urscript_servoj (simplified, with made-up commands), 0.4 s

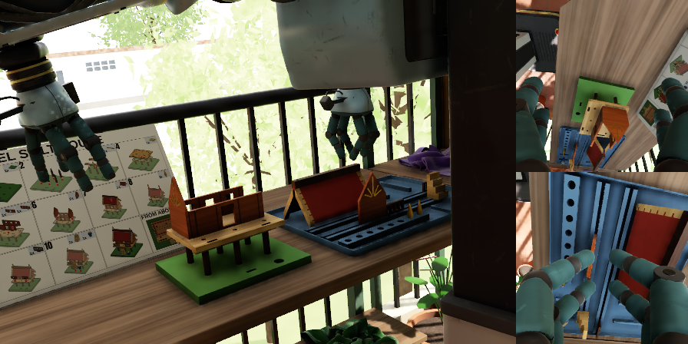R joints 66 82 -88 132 70 -74 53, 343 -286 178, 4 1 -100, 100 0 4, 13, tips 18 -15 131, 19 15 131, -19 15 131, -19 -15 131. L joints 47 71 -47 115 88 -88 -137, 423 276 258, 2 -21 -98, 100 7 0, 112, tips 19 66 131, 19 -66 131, -19 -66 131, -19 66 131. Torso joints 799. Base. Camera -298 556 398, 73 -65 -23, -68 -73 -11
right: servoj([1.1524, 1.4305, -1.5444, 2.3064, 1.2301, -1.2913, 0.9243])
right: rq_move(225)
right: set_thumb([0.018, -0.015, 0.131])
right: set_index([0.019, 0.015, 0.131])
right: set_middle([-0.019, 0.015, 0.131])
right: set_ring([-0.019, -0.015, 0.131])
left: servoj([0.8132, 1.2423, -0.8248, 2.0060, 1.5310, -1.5298, -2.3973])
left: rq_move(0)
left: set_thumb([0.019, 0.066, 0.131])
left: set_index([0.019, -0.066, 0.131])
left: set_middle([-0.019, -0.066, 0.131])
left: set_ring([-0.019, 0.066, 0.131])
set_torso([0.799])
set_base([0.000, 0.000, 0.0000])

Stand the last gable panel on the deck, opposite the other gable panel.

right: servoj([1.0676, 1.5629, -1.5904, 2.2723, 1.1709, -1.1555, 0.9759])
right: set_index([0.019, 0.014, 0.130])
right: set_ring([-0.019, -0.014, 0.131])
left: servoj([0.8141, 1.2404, -0.8256, 2.0044, 1.5289, -1.5311, -2.3971])
left: rq_move(1)
